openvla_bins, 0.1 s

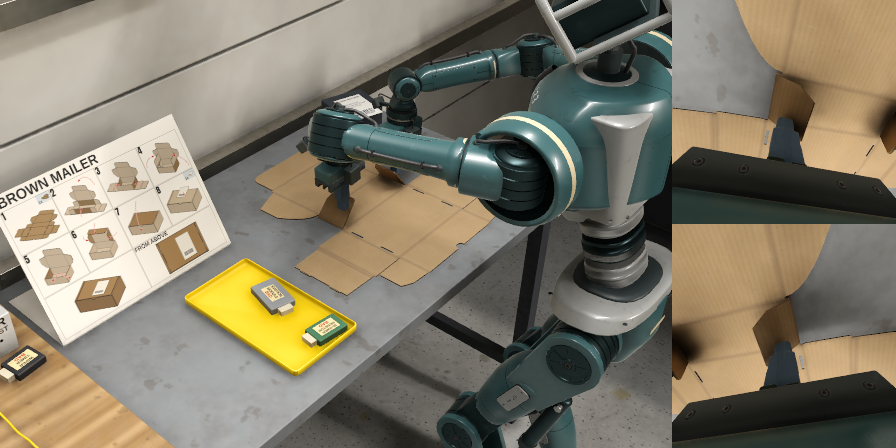R 139 -130 2000, -5 85 53, 66 -37 66, 0. L 15 -44 1882, 7 77 64, 65 -52 55, 0. Base. Camera 1120, -1 -81 -59

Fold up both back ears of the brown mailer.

124 137 130 132 129 126 1 132 133 137 124 126 130 0 128 128 128
